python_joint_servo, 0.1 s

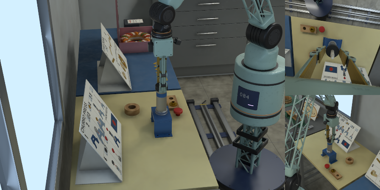R joints 18 25 114 0 41 27, 661 -203 1083, 0 0 -100, 71 70 1, 64. Torso joints 152. Base. Camera 2008 784 1993, -67 -55 -50, -63 78 -2
arm.servo_j([0.313, 0.444, 1.984, 0.007, 0.711, 0.470])
arm.gripper.move(0.064)
torso.move(0.152)
base.move(0.000, 0.000, 0.000)

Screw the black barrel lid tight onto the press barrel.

arm.servo_j([0.313, 0.444, 1.984, 0.007, 0.711, 0.472])
arm.gripper.move(0.047)
